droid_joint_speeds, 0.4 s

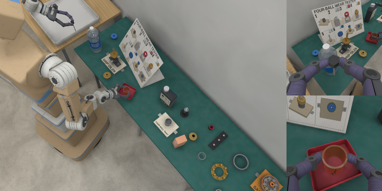R joints -25 17 -19 88 30 -16 116, 318 -379 784, 76 -26 -60, -32 -95 0, 40, tips 0 -28 146, 0 29 146. L joints 35 41 -40 122 -55 -25 160, 405 88 1065, 43 -69 -58, -85 -52 -1, 13, tips 0 14 146, 0 -15 146. Torso joints 630. Base. Camera -211 -814 2274, 35 19 -92, 56 -83 3

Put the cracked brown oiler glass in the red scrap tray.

[0.00, 0.01, 0.00, 0.02, 0.00, -0.01, 0.00, 0.62, 0.000, -0.039, 0.008, 0.000, 0.054, 0.010, 0.00, 0.00, 0.00, 0.00, 0.00, 0.00, 0.00, 1.00, 0.000, 0.000, 0.000, 0.000, 0.000, 0.000, 0.000, 0.000, 0.000, 0.000]
